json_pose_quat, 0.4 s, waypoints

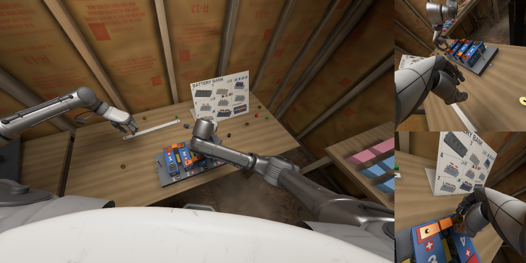R 549 -11 126, 0 0 -100, 93 -38 0, 32, tips 15 28 134, 26 74 136, 7 78 135, -11 44 69. L 486 402 193, 0 0 -100, -3 100 0, 28, tips 15 -28 135, 26 -73 135, 6 -72 135, -11 -43 71. Base. Head 5 55. Camera 128 11 761, 57 5 -82, 9 -100 0
{"right": {"position": [0.549, -0.011, 0.126], "rotation": [0.001, -0.831, -0.557, 0.000], "gripper": 0.032, "thumb": [0.015, 0.028, 0.134], "index": [0.026, 0.074, 0.136], "middle": [0.007, 0.078, 0.135], "ring": [-0.011, 0.044, 0.069]}, "left": {"position": [0.486, 0.402, 0.193], "rotation": [0.001, 0.015, -1.000, 0.001], "gripper": 0.028, "thumb": [0.015, -0.028, 0.135], "index": [0.026, -0.073, 0.135], "middle": [0.006, -0.072, 0.135], "ring": [-0.011, -0.043, 0.071]}, "base": [0.000, 0.000, 0.000], "head": [0.093, 0.961]}

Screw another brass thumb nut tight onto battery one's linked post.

{"right": {"position": [0.548, -0.013, 0.126], "rotation": [0.002, -0.593, -0.806, 0.000], "gripper": 0.028, "index": [0.026, 0.072, 0.136], "middle": [0.007, 0.073, 0.135], "ring": [-0.011, 0.044, 0.071]}, "left": {"position": [0.485, 0.401, 0.193], "gripper": 0.029, "thumb": [0.015, -0.028, 0.134]}, "head": [0.095, 0.961]}
